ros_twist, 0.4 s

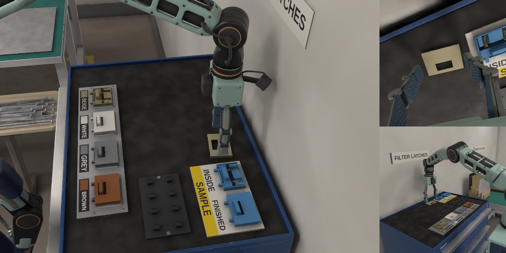R 675 -145 43, 0 0 -100, -11 -99 0, 82. Camera 454 -837 716, 15 73 -67, 98 -18 2

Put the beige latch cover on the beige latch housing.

twist: {linear: {x: 0.002, y: -0.001, z: -0.035}, angular: {x: 0.00, y: 0.00, z: -0.02}}
gripper: {position: 0.082}
